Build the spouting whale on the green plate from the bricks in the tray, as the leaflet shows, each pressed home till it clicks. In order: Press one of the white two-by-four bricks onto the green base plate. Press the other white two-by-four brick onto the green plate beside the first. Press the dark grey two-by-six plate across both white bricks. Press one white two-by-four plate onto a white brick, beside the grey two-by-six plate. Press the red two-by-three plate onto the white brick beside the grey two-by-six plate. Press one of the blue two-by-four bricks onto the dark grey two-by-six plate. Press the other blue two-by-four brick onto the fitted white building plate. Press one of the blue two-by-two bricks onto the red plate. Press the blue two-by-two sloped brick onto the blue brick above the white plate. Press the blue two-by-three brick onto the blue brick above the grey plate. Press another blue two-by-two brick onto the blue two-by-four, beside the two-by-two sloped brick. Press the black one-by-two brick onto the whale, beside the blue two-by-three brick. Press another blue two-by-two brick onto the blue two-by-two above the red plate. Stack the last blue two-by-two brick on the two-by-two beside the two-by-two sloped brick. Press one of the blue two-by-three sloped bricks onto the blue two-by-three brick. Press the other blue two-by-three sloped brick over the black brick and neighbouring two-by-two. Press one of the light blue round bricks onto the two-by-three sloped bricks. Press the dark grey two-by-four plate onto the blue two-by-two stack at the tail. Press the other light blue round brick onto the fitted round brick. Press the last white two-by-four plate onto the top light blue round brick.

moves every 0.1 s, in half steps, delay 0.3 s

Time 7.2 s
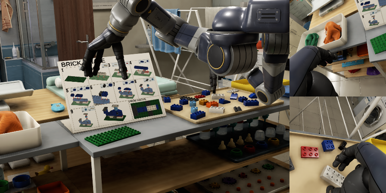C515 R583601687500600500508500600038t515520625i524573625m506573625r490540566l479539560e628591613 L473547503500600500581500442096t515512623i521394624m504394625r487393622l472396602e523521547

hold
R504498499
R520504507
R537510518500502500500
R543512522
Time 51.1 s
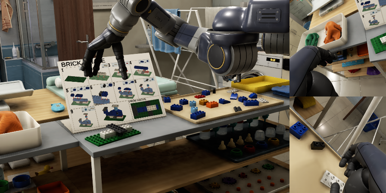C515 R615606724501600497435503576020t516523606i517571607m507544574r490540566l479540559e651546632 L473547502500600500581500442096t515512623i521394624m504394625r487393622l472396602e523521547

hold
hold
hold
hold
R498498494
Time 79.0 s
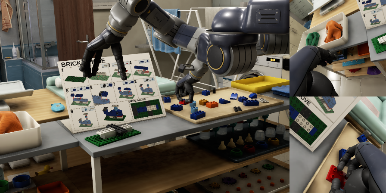C515 R537604621501600498442502582008t517531607i518562608m507545563r490543556l478542551e616547640 L473547502500600500582500443096t515512623i521394624m504394625r487393622l472396602e522521547

R420496423e387506466
R417498426500496500500e392504457
R414498430500496500500e401500452
R412496435500496500500e407496445
R408494438501494502500e416498440
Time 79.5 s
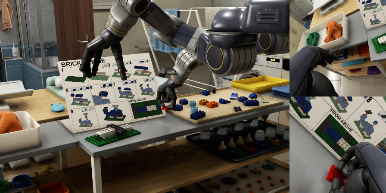C515 R515604599501600498439502579008t517531607i518562608m507545563r490543556l478542551e584550633 L472547502500600500582500443096t515512623i521394624m504394625r487393622l472396602e522521547

R408500443e425500436
R411506450499496503500e430496432
R420514457499496503500e445498439
R437524468
R459522481501498502500
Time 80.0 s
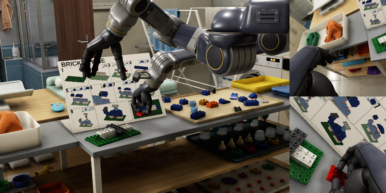C515 R490604583502600498436503577008t517531607i518562608m507545563r490543556l478542551e562549616 L472547501500600500582500443096t515512623i521394624m504394625r487393622l472396602e522521547

R485512495
R500502500
hold
R503498501
R501498504
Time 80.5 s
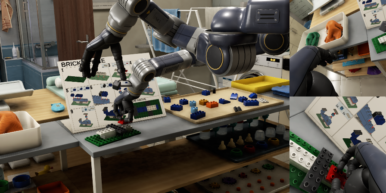C515 R478608577502600498435502576008t517531607i518562608m507545563r490543556l478542551e556550608 L472547501500600500582500443096t515512623i521394624m504394625r487393622l472396602e522521547

R502498506505502502500
R502502506506504504500
R501508502
R500512500
R501514497
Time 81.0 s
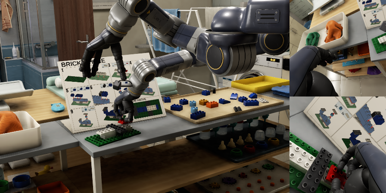C515 R478608578500600500435500576008t517531607i518562608m507545563r490543556l478542551e556550608 L472547501500600500582500443096t515512623i521394624m504394625r487393622l472396602e522521547

R501512497
R501510497
R501506497
hold
hold
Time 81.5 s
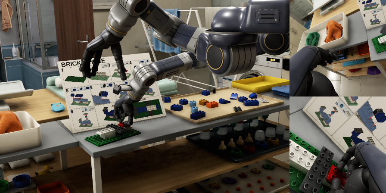C515 R477612578499600501436499577008t517531607i518562608m507545563r490543556l478542551e555552607 L472547501500600500582500443096t515512623i521394624m504394625r487393622l472396602e522521547

hold
R502498499
R502494499
R502494499500502500500t502508496m500500499
R501496497500504500500
R501502497
R502506499
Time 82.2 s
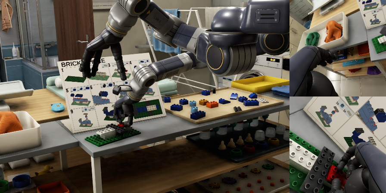C515 R477611578500600501436499577008t517531607i518562608m507545563r490543556l478542551e555552607 L472547501500600500582500443096t515512623i521394624m504394625r487393622l472396602e522521547

Rt502507497i501493496
hold
Rt502508497
Ri501492496
Rt502509496i501491495
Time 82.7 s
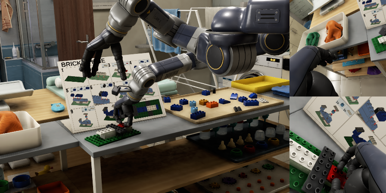C515 R477612577500600501437499578008t517531607i518562608m507545562r490543556l478542551e555552606 L472547501500600500582500443096t515512623i521394624m504394625r487393622l472396602e522521547

R503500501t502510496
R505500502
hold
R503506501t502509496i502492496
R502518499t502508497
R502530499t502509496e497508493
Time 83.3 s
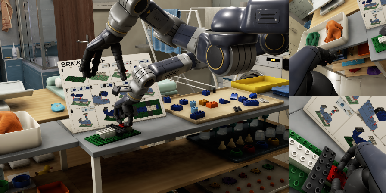C515 R477612578500600501437499578008t517531607i518562608m507545562r490543556l478542551e555552606 L472547501500600500582500443096t515512623i521394624m504394625r487393622l472396602e522521547

R502530499i501491496
R500524500t501510496i501490496
R500514500
R500504500
R500502500
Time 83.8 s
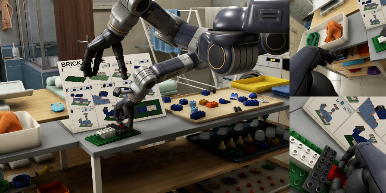C515 R477613577498600501437498578008t517531605i518563607m507545562r490543556l478542551e555552606 L473547501500600500582500443096t515512623i521394624m504394625r487393622l472396602e522521547

R502502499
hold
hold
R504502499t501508497i501492497
R504500499t500503499i500497499
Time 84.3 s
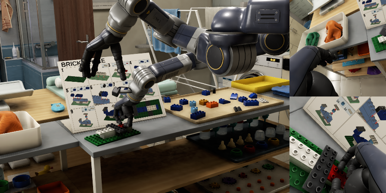C515 R477613578499600500437499578008t517531606i518563607m507545562r490543556l478542551e555552606 L472547501500600500582500443096t515512623i521394624m504394625r487393622l472396602e522521547

Rt500499500i500501500
R504498499t500497501i500502500
R504496499i500503500
R502488499t500498500
R501460502m500500501r500500501
R501434502m500499505r500497503l500499501
R501450502m500498507r500498506l501498505e498474507
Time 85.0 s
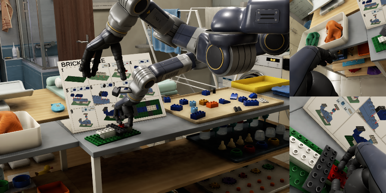C515 R477613577500600501437499578011t517528607i518565607m507545562r490543556l478542551e555552606 L472547501500600500582500443096t515512623i521394624m504394625r487393622l472396602e522521547

R502482499m500498508r500498505l500498504
Rm499500506l501498506
Rm499501505r500500502l500499504
Rr500500502l500500504
Rr500500502l500500502
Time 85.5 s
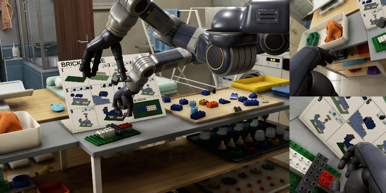C515 R477603578500600501437499578011t517528606i518566607m507543571r490540562l478540556e555547607 L472547501500600500582500443096t515512623i521394624m504394625r487393622l472396602e522521547

Rt500499501i499502502m500500501
Rt501493509i499509511m500501509
Rt502482517i499523517m499514535r500500501
Rt501470516i502532514m499536548
Rt499470508i504529505m501558539r500500502
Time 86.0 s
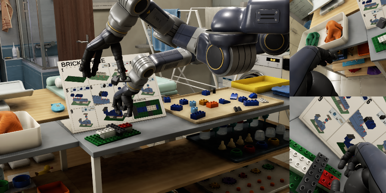C515 R477603578500600501437499578015t517526609i517569611m506543576r490540564l478539559e555547607 L472547501500600500582500443096t515512623i521394624m504394625r487393622l472396602e522521547

Rt498477501i506516500m500544518
Rt497488499i505506499m501527502
Rm501512499
hold
Rt499499500
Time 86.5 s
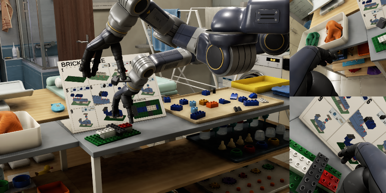C515 R477603578500600501437499578096t517489624i522605624m505599626r490540566l478539559e555547607 L472547501500600500582500443096t515512623i521394624m504394625r487393622l472396602e522521547

hold
hold
Re506526498
Re509554490
Re513566484
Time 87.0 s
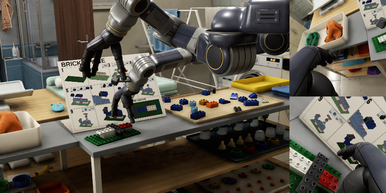C515 R477603578500600501437499578096t515488623i523606624m506606625r490540566l478539559e555547607 L472547501500600500582500443096t515512623i521394624m504394625r487393622l472396602e522521547

Re514564480
Re512558476
Re515572465
R504502499500500500500e515566460
Re513552461
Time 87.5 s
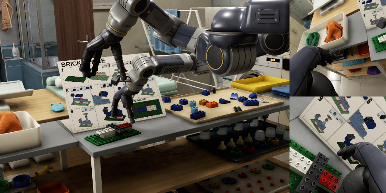C515 R477603578499600500437499578096t515488623i523606624m506606625r490540566l478539559e557562603 L472547501500600500582500443096t515512623i521394624m504394625r487393622l472396602e522521547

Re511546460
Re510542458
Re510540453
Re510534452
Re508530452
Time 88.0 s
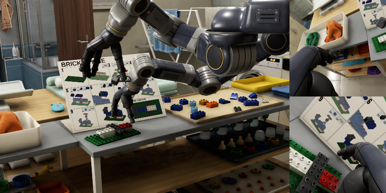C515 R477603578500600500437500578096t515488623i523606624m506606625r490540566l478539559e560576592 L472547501500600500582500443096t515512623i521394624m504394625r487393622l472396602e522521547

Re508526452
Re507522450
Re506516459
hold
hold
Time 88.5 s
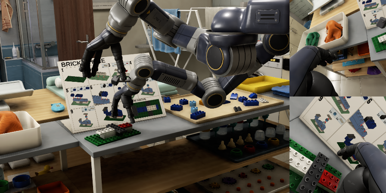C515 R477603578499600500437499578096t515488623i523606624m506606625r490540566l478539559e563584579 L472547501500600500582500443096t515512623i521394624m504394625r487393622l472396602e522521547

R506496504t500503501i500498501m500498500
R527490515500502500500t500511501i500489501m500490500
R553484527500504500500t500513501m500487500
R575484540500508500500t500513500i500489500m500487500
R589488550500510500500t500511500i500490500m500487501
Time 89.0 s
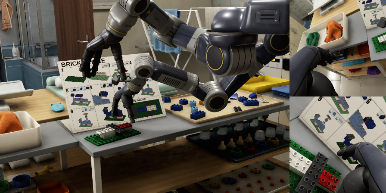C515 R479602579499600500437499578096t515492624i523602625m506603625r490540566l479539559e564586577 L472547501500600500582500443096t515512623i521394624m504394625r487393622l472396602e522521547

R597494553500512500500t500513500i500489500m500488500
R599498555500512500500t500514500i500489500m500488500
R599500553499512498500t500512500i500490500m500488500
R597500553499512498500t500504500i500490500m500495500
R598500555499512498500t500502500i500495500m500495500
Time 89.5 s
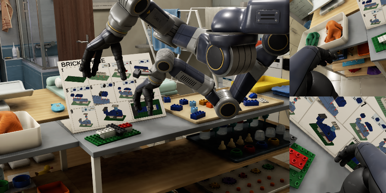C515 R502600592498600500445499583055t515512624i523583626m506582625r490540566l479539559e579597581 L472547501500600500582500443096t515512623i521394624m504394625r487393622l472396602e522521547

R599502555499512498500t500502500i500496500
R599502553500512500500
R597500553502512499500t501511498i500493498m500494498r500501498l500500498
R597500553501512497500t500502500i500498500m500498500r500501500l501500500
R597500553499512498500t500499500i500501500m500501500
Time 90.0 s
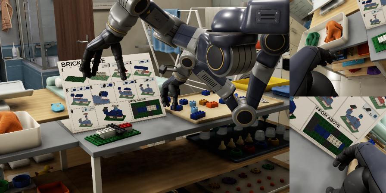C515 R529600607499600500455500589040t515519624i523574626m506574625r490540566l479539559e597604580 L472547501500600500582500443096t515512623i521394624m504394625r487393622l472396602e522521547

R597500553500512500500m500503501r500500501l500500501
R597500553502512499500
R596500552501512497500
R596500552499512498500
R596500552500512500500
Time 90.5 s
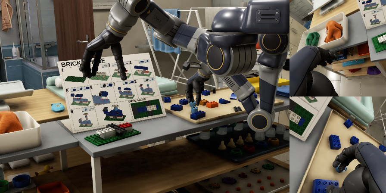C515 R555600621499600500465500594038t515520624i523573625m506573625r490541566l479539559e611608573 L472547501500600500582500443096t515512623i521394624m504394625r487393622l472396602e522521547

R597500553500512500500
R597500553500512500500
R597500553502512499500
R596500552502512499500
R596500552500512500500
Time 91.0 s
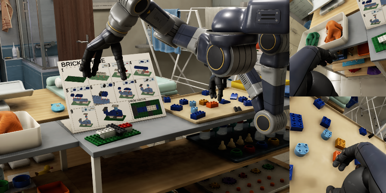C515 R581601636499600499476500597038t515520624i523573625m506573625r490541566l478539559e615608569 L473547501500600500582500443096t515512623i521394624m504394625r487393622l472396602e522521547

R597498553500512500500
R597500553501512497500
R594502550501512497500
R588504548500512500500
R575510540500510500500
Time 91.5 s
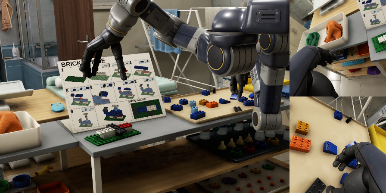C515 R608601651499600500486500599038t515520624i523573625m506573625r490541566l478539559e612607576 L473547502500600500582500443096t515512623i521394624m504394625r487393622l472396602e522521547

R558516530502508499500
R531512514
hold
hold
hold
